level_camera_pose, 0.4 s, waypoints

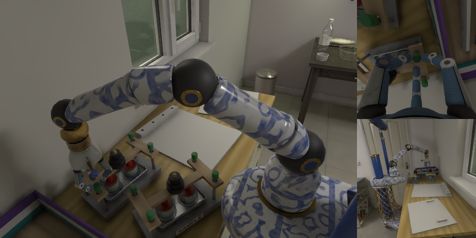R -287 560 478, 1 100 0, -99 1 -11, 25, tips 0 -21 146, 18 10 146, -18 10 147. Base. Camera 744, -3 58 82, 100 5 0
R428640370501600500401501489025t500500500i500500500m500500500 B500500500

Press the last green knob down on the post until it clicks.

R428640370501600500400501490016t500504501i496498500m506497500 B500501500
